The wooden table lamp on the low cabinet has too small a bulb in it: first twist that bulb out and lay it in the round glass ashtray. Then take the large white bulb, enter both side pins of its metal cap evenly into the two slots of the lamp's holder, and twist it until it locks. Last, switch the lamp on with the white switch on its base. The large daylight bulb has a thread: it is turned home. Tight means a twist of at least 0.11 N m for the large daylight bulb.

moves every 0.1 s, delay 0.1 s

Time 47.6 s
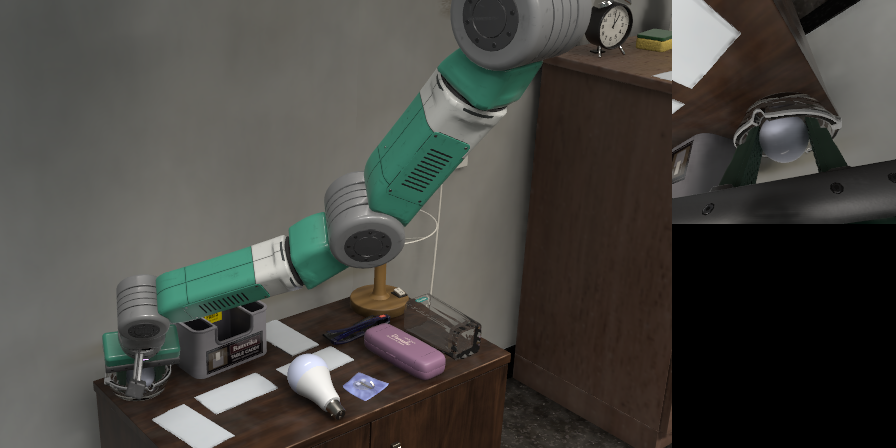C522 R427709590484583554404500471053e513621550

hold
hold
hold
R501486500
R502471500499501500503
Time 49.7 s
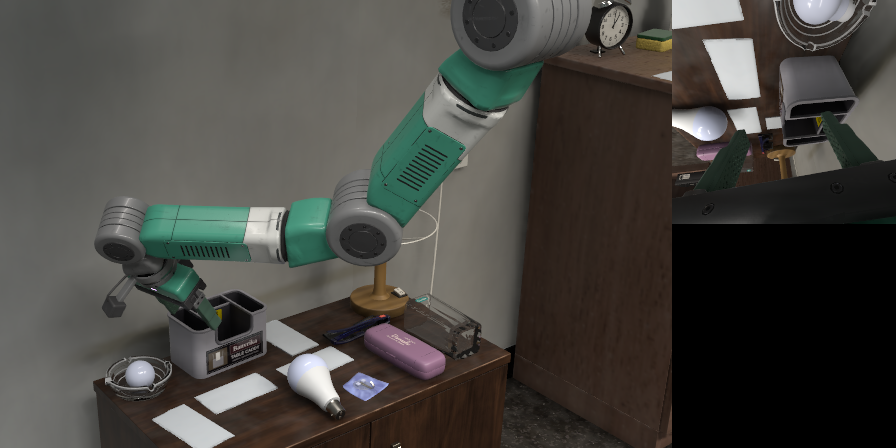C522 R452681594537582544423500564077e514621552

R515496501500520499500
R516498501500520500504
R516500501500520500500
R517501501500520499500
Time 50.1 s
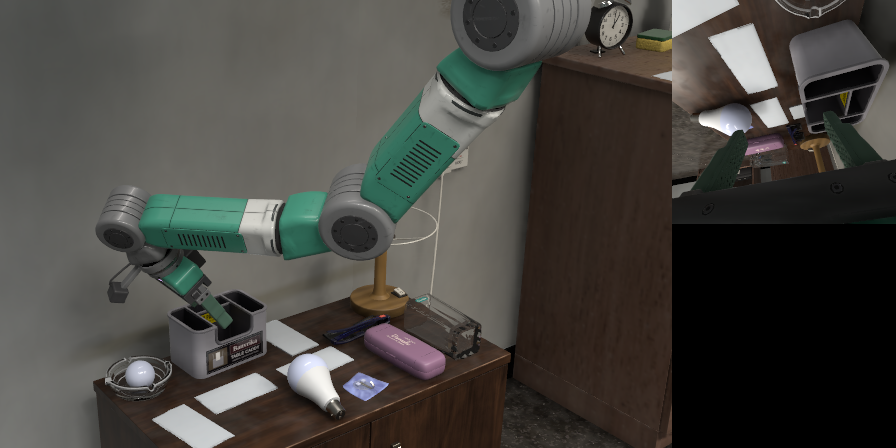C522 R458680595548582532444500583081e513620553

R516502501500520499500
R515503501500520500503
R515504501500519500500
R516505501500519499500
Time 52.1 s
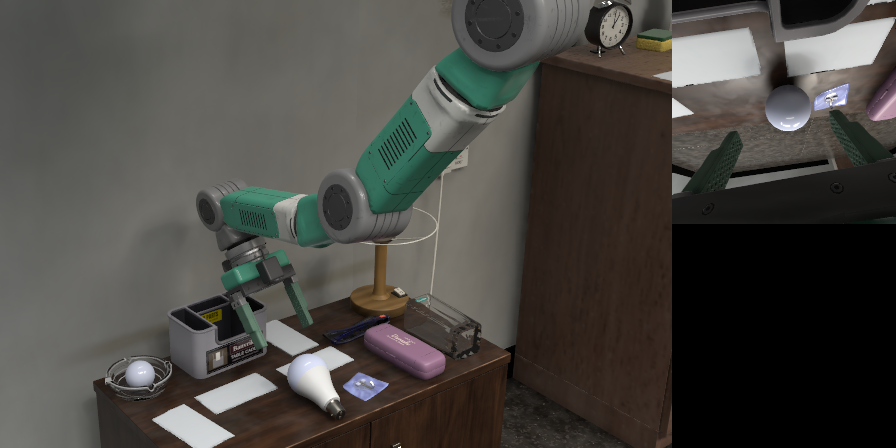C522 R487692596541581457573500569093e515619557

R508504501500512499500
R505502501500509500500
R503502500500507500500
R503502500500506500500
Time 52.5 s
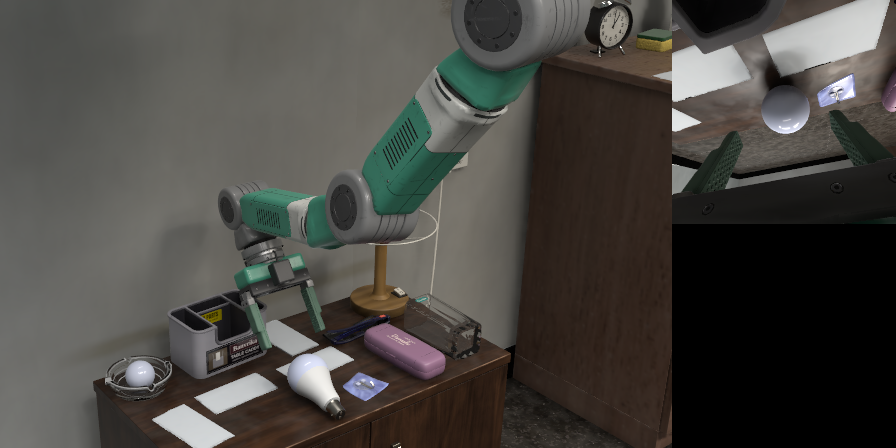C522 R489693596534581451582500557093e517620558

R502501500
hold
R500500500
hold
hold
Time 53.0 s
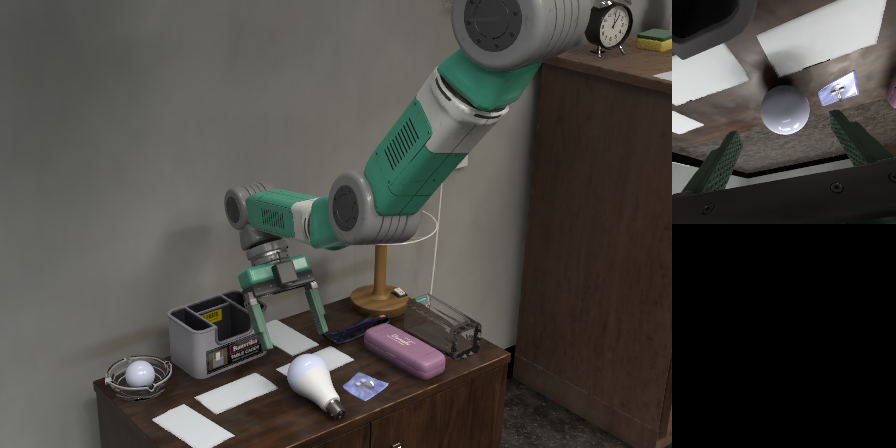C522 R490694596533580450584500555093e517620558

R506513492
R511525484500500500496
R515531479
R513529481500500500496
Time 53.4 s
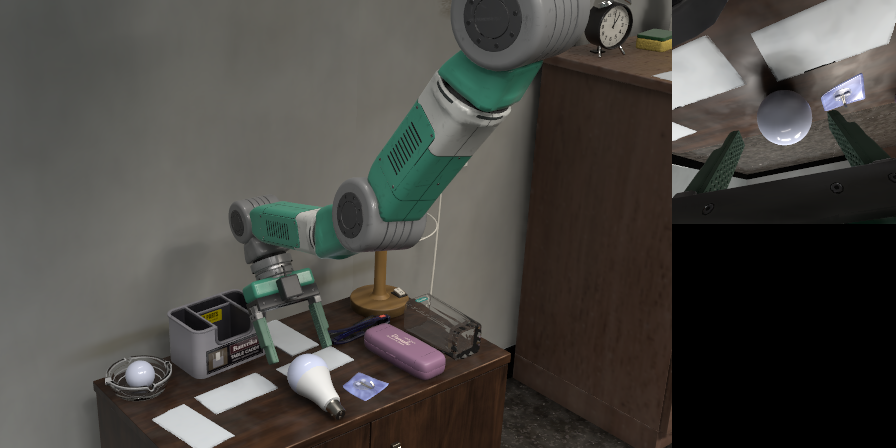C522 R493702591533580450584500555089e520623554

R510524486
R507519489
R505511493
hold
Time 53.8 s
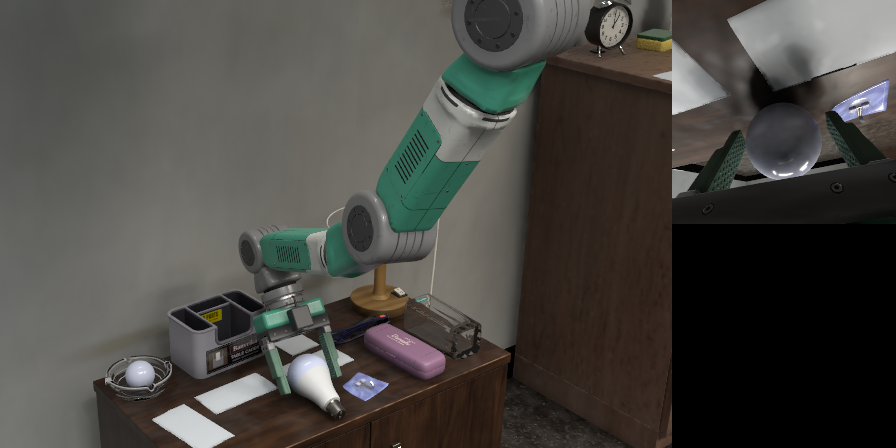C522 R497710586533580450583500555085e523625552

hold
R499500501500500500460
R500500500500500500460
R500500500500500500460
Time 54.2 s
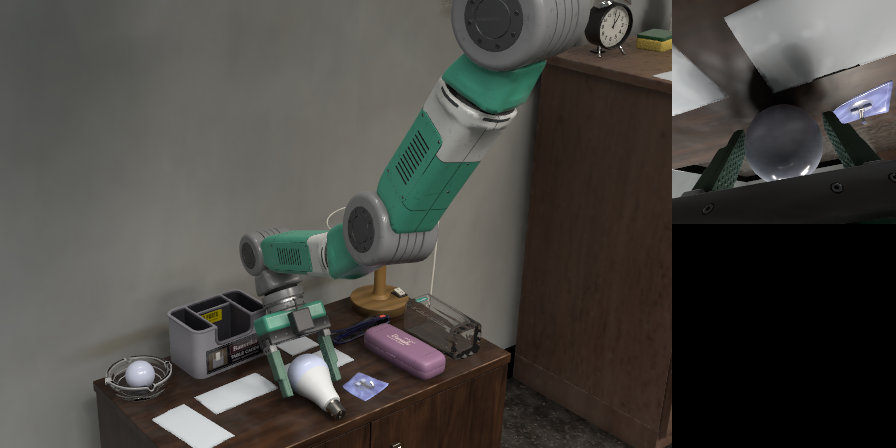C522 R496710586533580450583500555067e522625552

R500500500500500500490
R500500500500500500490
R500500500500500500490
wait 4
R498492504503497503500
R495483508507494506500
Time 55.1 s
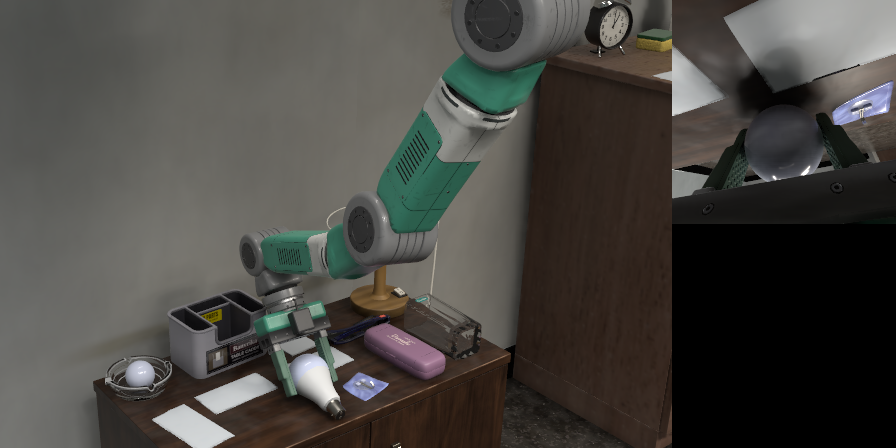C522 R496709587532582452583500556067e523626551

R493477510510491509500
R492473511511489511500
R490470514511489512500
R489469515511489513500
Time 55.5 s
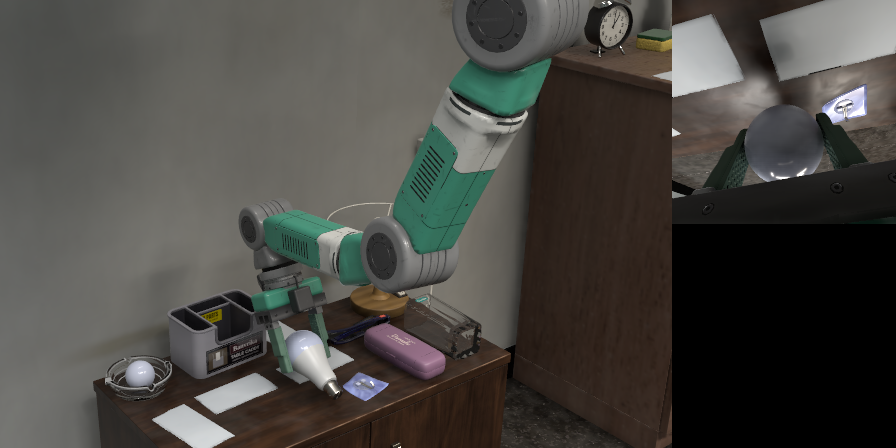C522 R493698592525592469574502567067e530631542

R488469516510488513500
R487468517510488513500
R484468519509489514500
R481466522508489514500
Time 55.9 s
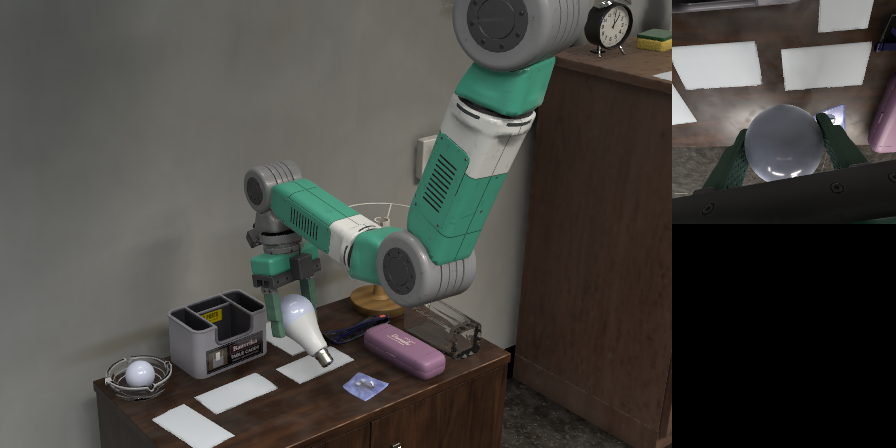C522 R488687598513598484563504577067e534632539

R478463526507488515500
R476462529507488515500
R475461530507488515500
R474460530506488515500
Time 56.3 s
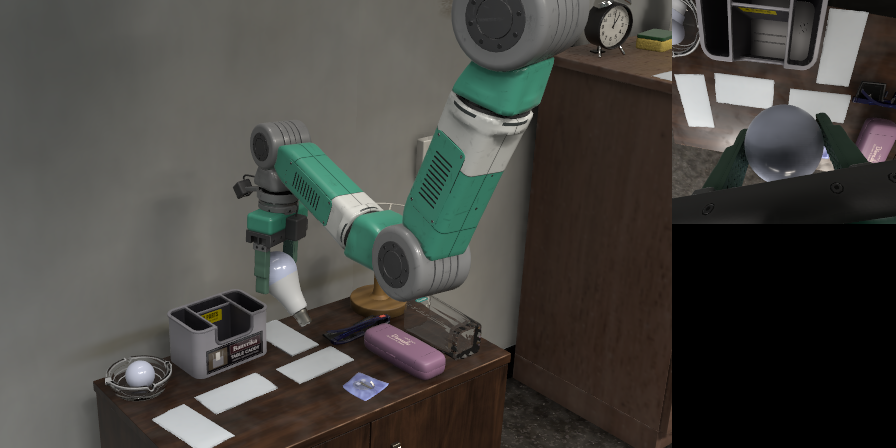C522 R479672608494600494548508587067e532632541

R474460530505488515500
R474461530505489515500
R476463528504489515500
R478465525503490514500e483486519
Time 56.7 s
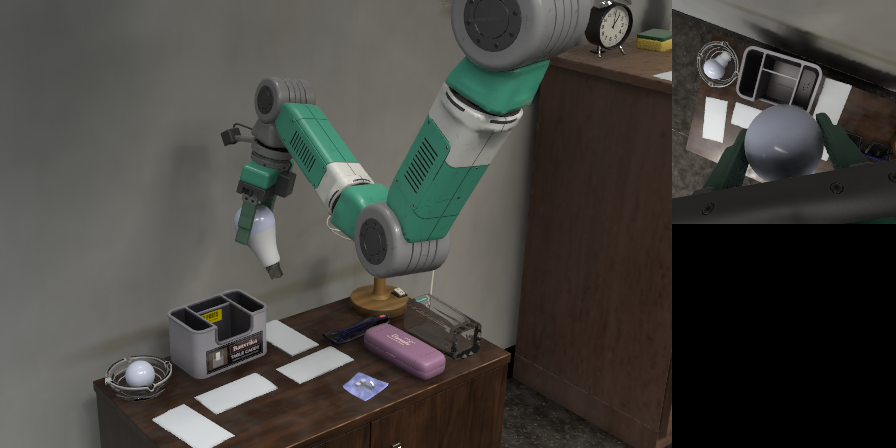C522 R467654622471596499528510595067e525626551

R483473519502492511500
R487482512501495508500
R495492506501497504500
hold
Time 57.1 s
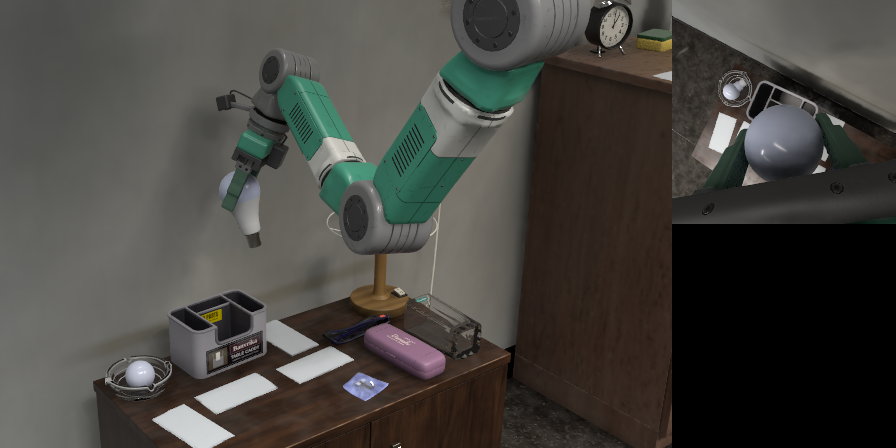C522 R462646627460592498519511597067e521623556

R500500500500500500500
hold
hold
B500497500
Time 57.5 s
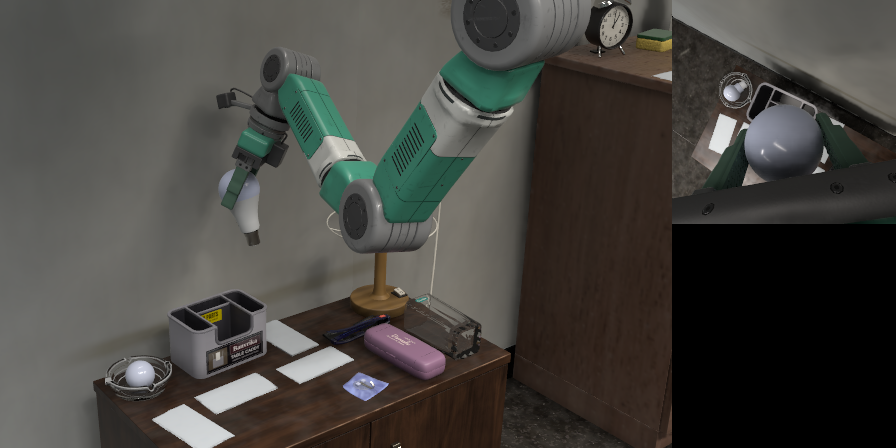C522 R462645628460591498519511598067e521622556

B500488500
B500476500
B500464500
B500454499
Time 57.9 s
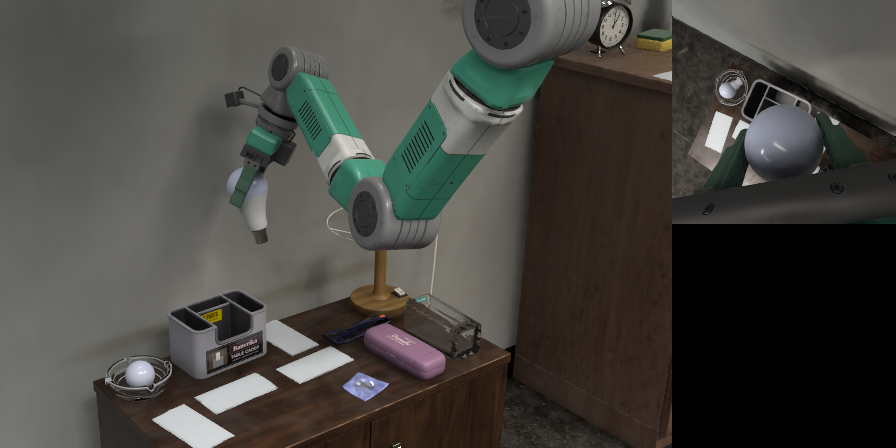C522 R467646631460592498519511598067e525623559

B500446499
B501439499
B501435500
B500433500
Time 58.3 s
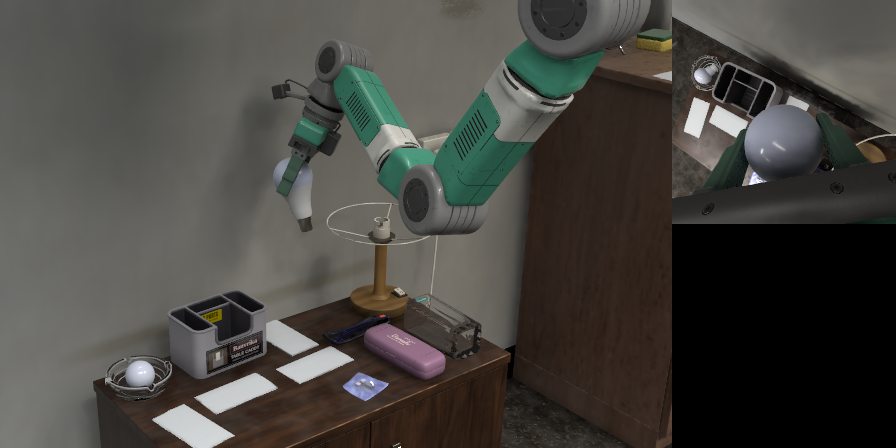C522 R490646649460592498519511598067e548623577

B500435500
B501439499
R499499501 B501445499
B500453499
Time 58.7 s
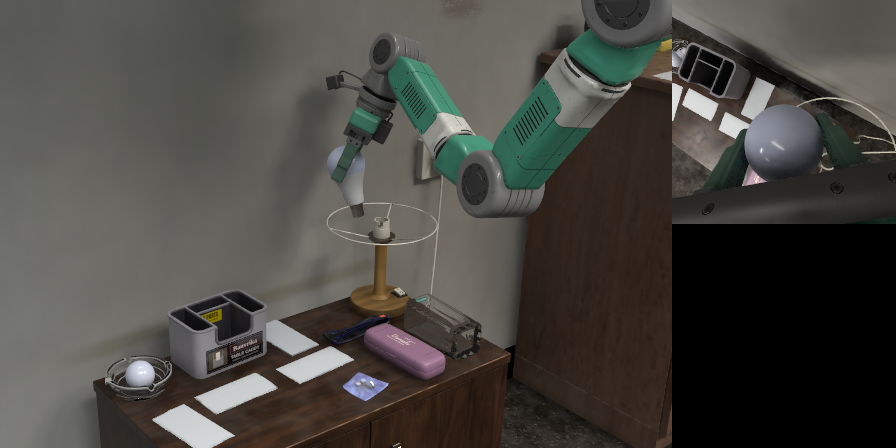C522 R511645665460591498519511598067e569622593

B500463500
B500475500
B500487500
hold
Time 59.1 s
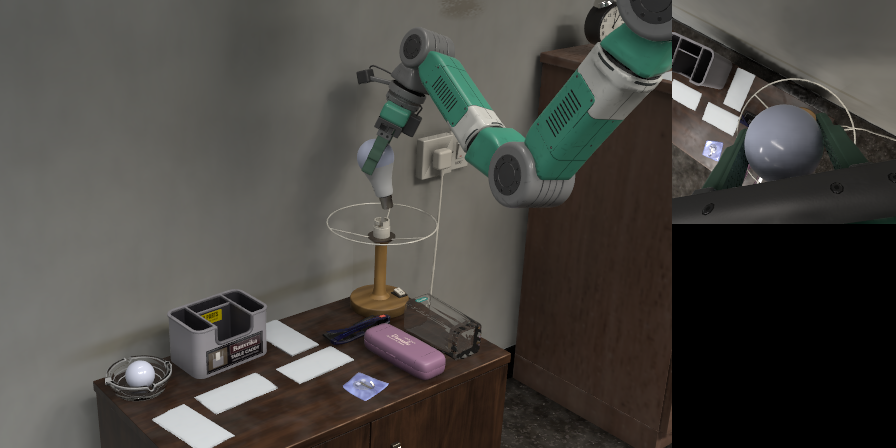C522 R521645672460592498519511598067e578622600

hold
hold
hold
hold
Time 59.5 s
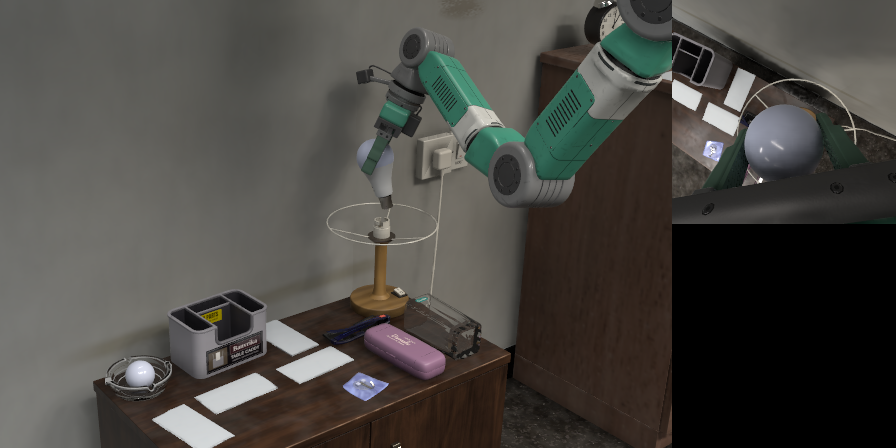C522 R520645672460592498519511598067e579622600

hold
R499501500
R496506498501502499500
R494511496502503498500
R495511496501503499500
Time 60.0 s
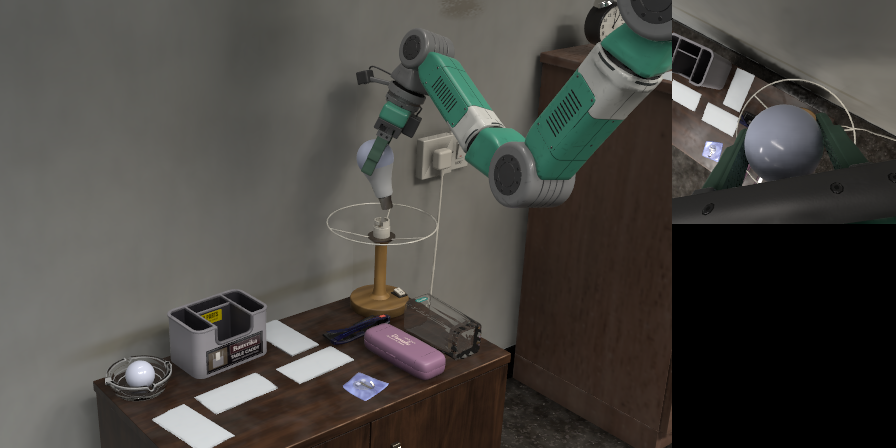C522 R520646672460592499520510597067e579623600

R498508499
R499505501
R498504501
R498503500501500500500
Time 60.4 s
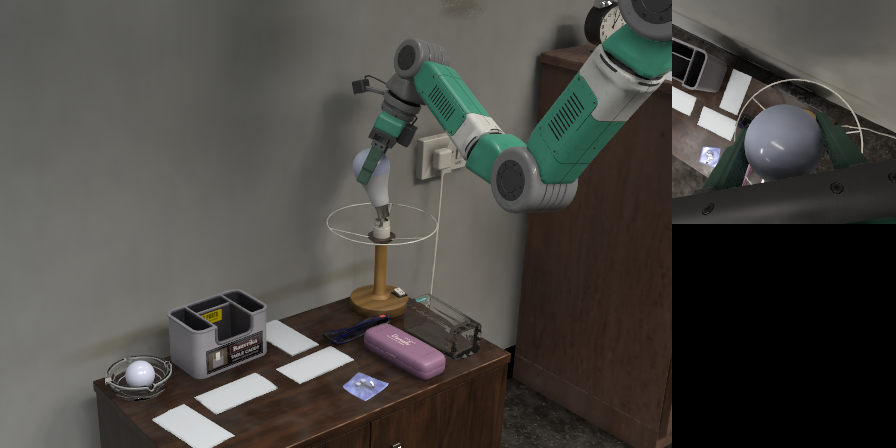C522 R518650671461592501523509597067e579624598

R499502500502500502500
R501501499503500505500
R504501498503500506500
R503500498503500505500
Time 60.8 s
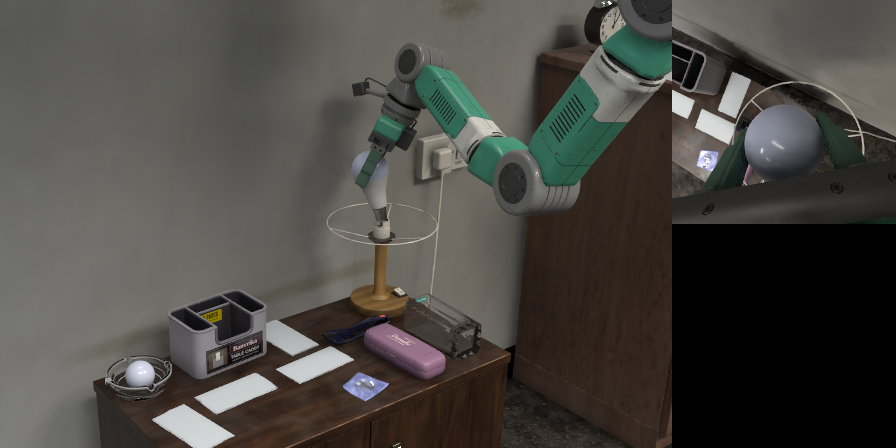C522 R518651671457590503523507597067e582626596

hold
hold
R500500500
hold
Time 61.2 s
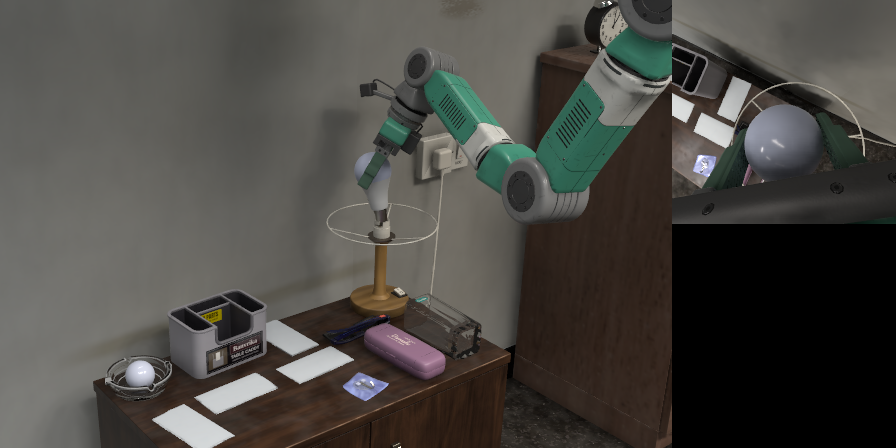C522 R519651670455589505522506597067e583626594

hold
hold
R499500499
hold
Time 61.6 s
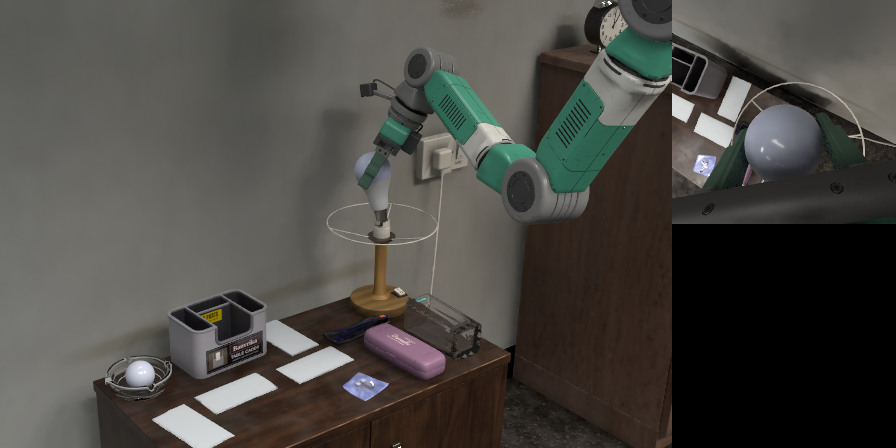C522 R519651670454589505522506597067e583627594

hold
hold
R502502498501500503500
R503503497502500506500
R505503497503500507500
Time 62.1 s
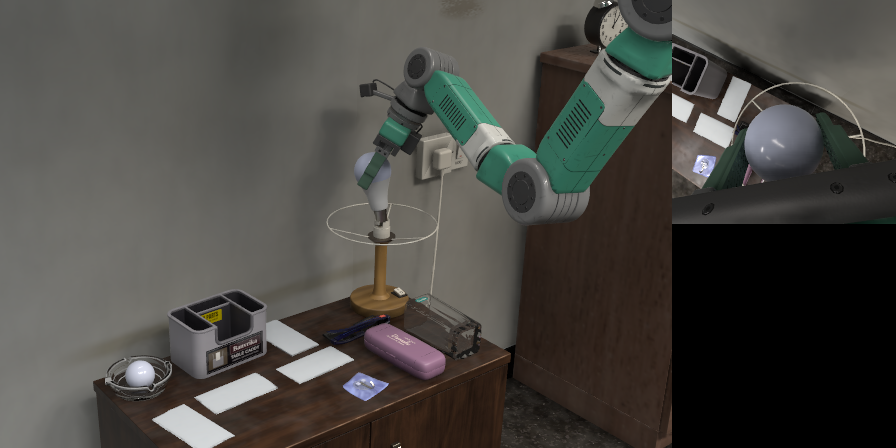C522 R519651670453588506522505597067e584627594

R504503497502500505500
R503504497502500503500
R503506497502500503500
R504506497502500503500
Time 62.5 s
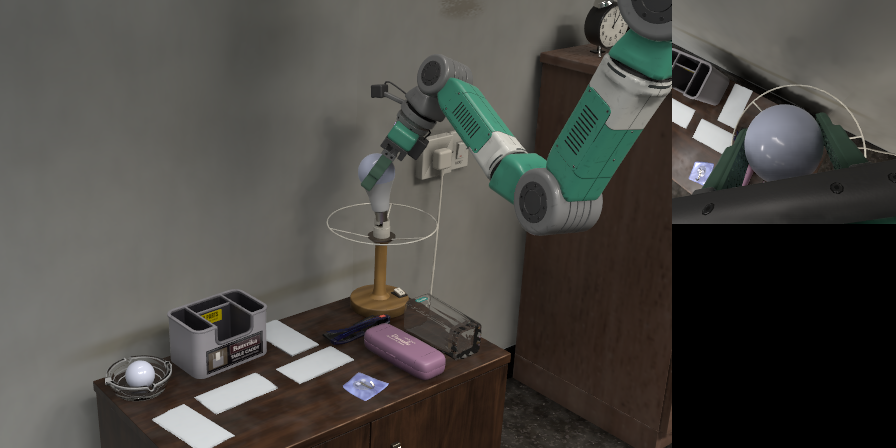C522 R520651670446584509522503597067e588629590

R505506496502500504500
R506507495503500505500
R507507495504500506500
R506507495503500504500
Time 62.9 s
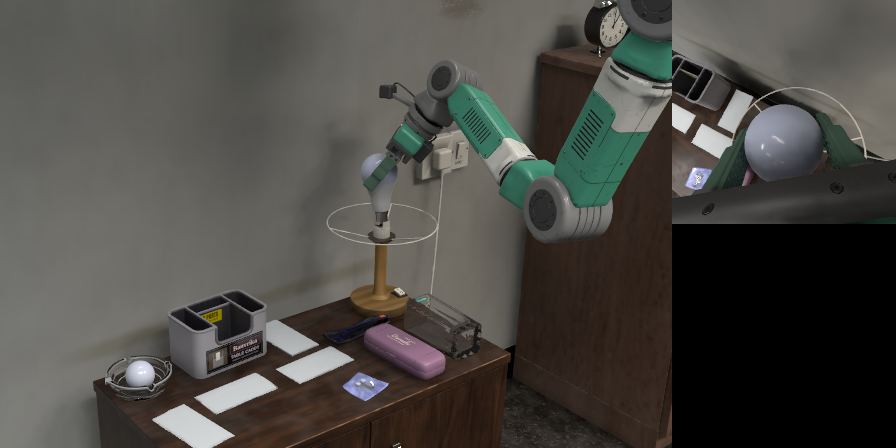C522 R521650669439578513522501598067e593632586

hold
hold
hold
R501506498500498499500
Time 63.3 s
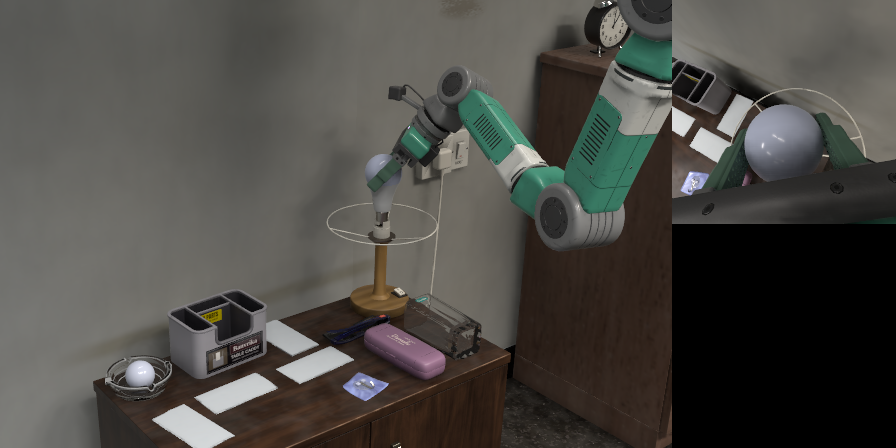C522 R522650668437576515522499598067e595633585

R501503498500496500500
R501503498500495500500
R500502499500495500500
hold
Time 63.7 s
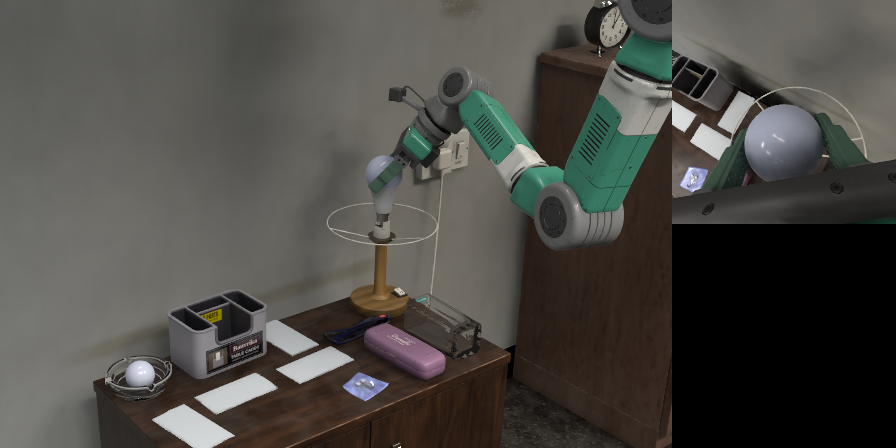C522 R523651668436576512518499598067e594633585

hold
hold
R500501500500500499500
R500503500
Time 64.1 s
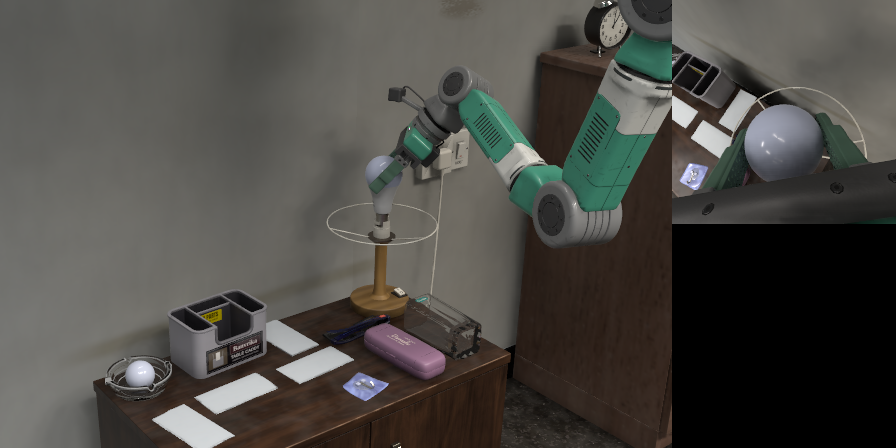C522 R523651668436576511515499599067e594632586

R500504500
R500504499
hold
hold
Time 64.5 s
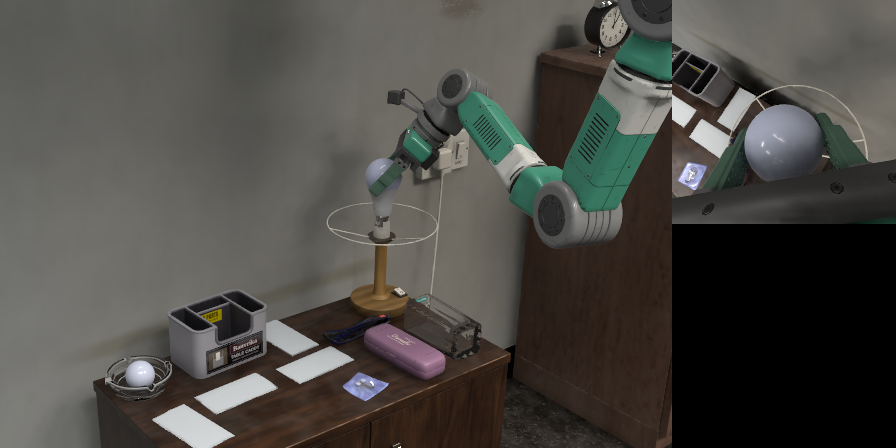C522 R523652668437577510515499599067e594632586

hold
R501504499
R501507499
hold
hold
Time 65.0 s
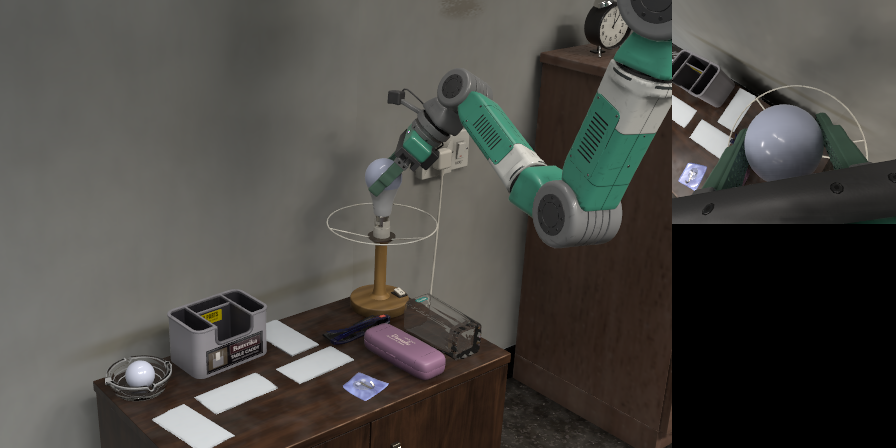C522 R523652668436576510515499599067e594632586

R502507498501505499500
R502507499501511499500
R502507499500516499500
R502507499500519499500
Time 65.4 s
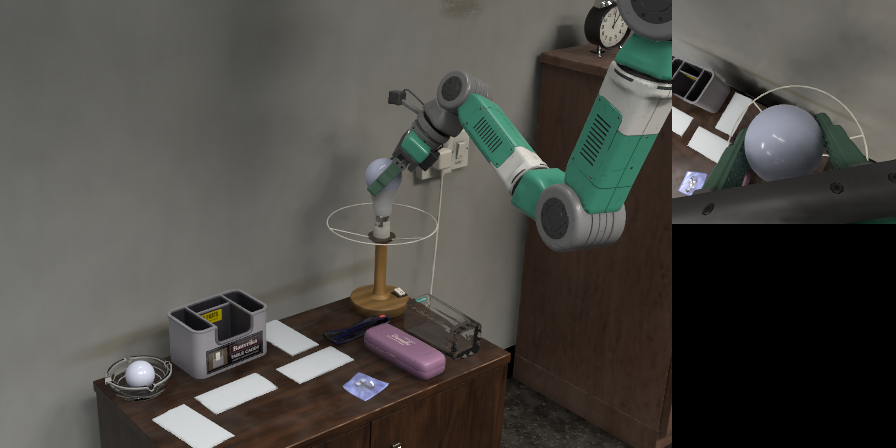C522 R523652669438576518528499596067e596633583

R503507499500520499500
R503507499500521499500
R503507500500521499500
R503507499500521499500
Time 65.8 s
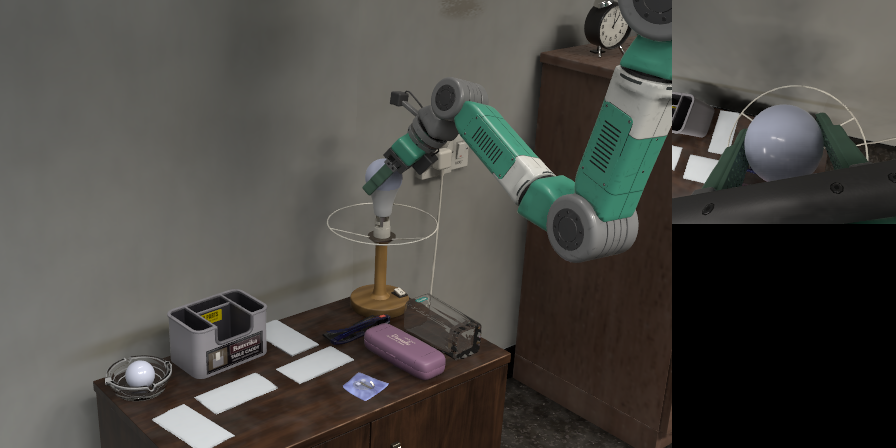C522 R523653669445576533551499586067e598634579

R503507499500521499500
R503507499500521499500
R502507499500520499500
R502507499500518499500
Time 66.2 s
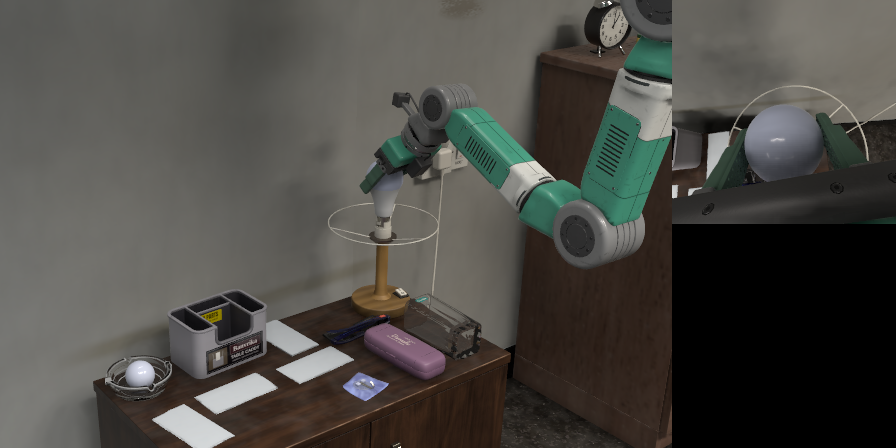C522 R524653670457576548573499568067e600635576

R501507499500515499500
R501507499499511499500
R500507498499506499500
R500507499
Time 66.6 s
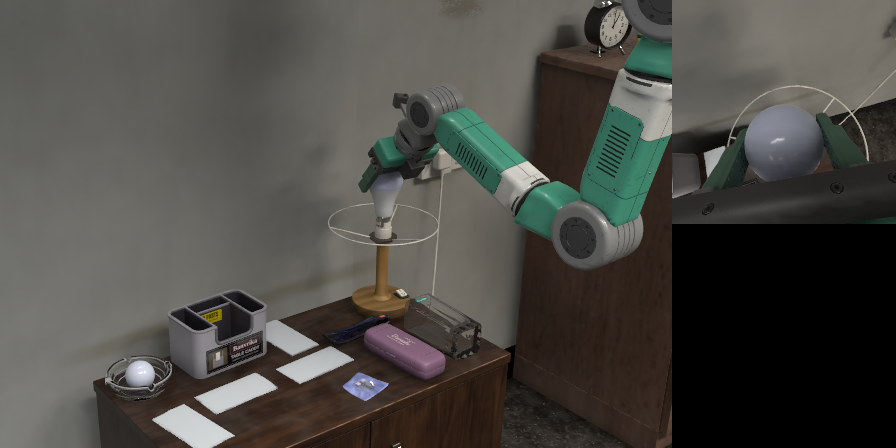C522 R525653670466576555585499553067e599635576

hold
R500507499
hold
R500506499500501499523
R499505500
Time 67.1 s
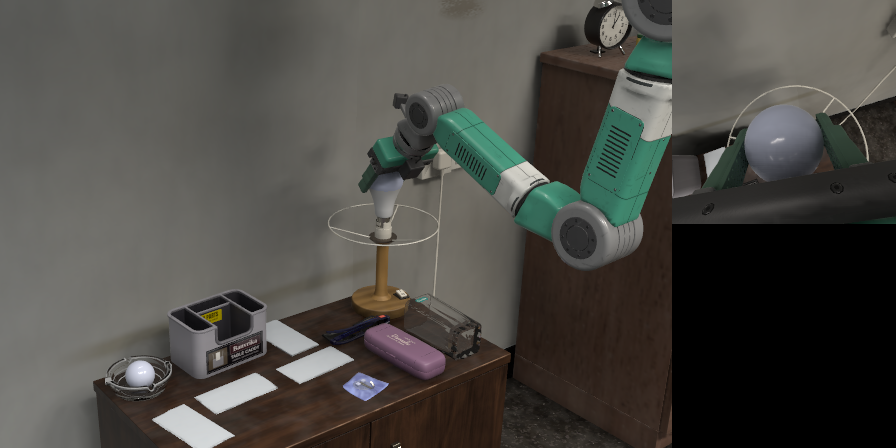C522 R525653670467576555585499553068e599635575

R498499501
R498495502
hold
R500499500499500500500
